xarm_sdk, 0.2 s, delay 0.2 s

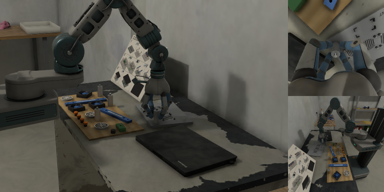R 560 -146 57, 0 0 -100, 100 -5 0, 35, tips 0 -26 158, 27 0 158, 0 27 158, -27 0 157. Base. Camera -310 -1392 641, 51 80 -32, 84 -54 1
arm.set_servo_cartesian([559.6, -145.7, 56.8, 180.0, 0.2, 87.3])
arm.set_gripper_position(184)
arm.move_thumb(0.0, -26.4, 157.5)
arm.move_index(26.9, 0.0, 157.8)
arm.move_middle(0.0, 27.2, 157.9)
arm.move_ring(-27.1, 0.0, 157.4)
base.move(0.0, 0.0, 0.0)

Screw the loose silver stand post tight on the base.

arm.set_servo_cartesian([559.6, -145.8, 57.2, 180.0, 0.2, 136.6])
arm.set_gripper_position(181)
arm.move_thumb(0.0, -26.2, 157.6)
arm.move_index(26.8, 0.0, 157.8)
arm.move_middle(0.0, 27.1, 157.9)
arm.move_ring(-27.2, 0.0, 157.4)
